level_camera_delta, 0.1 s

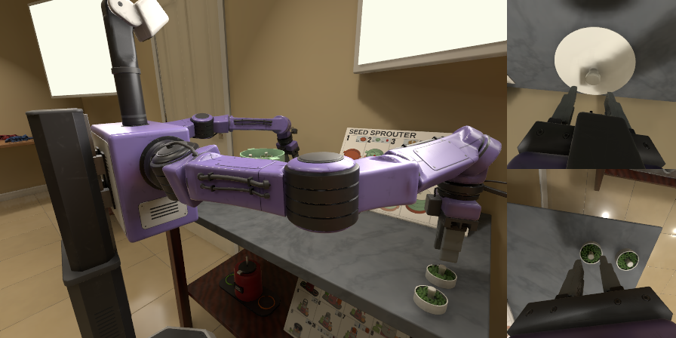R 388 319 446, 0 100 0, -41 0 -91, 31. L 175 314 1140, 29 93 24, -64 0 77, 53. Base. Camera 396, -1 28 96, 100 4 0

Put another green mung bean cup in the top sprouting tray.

R501518501 L500500500 B500500500
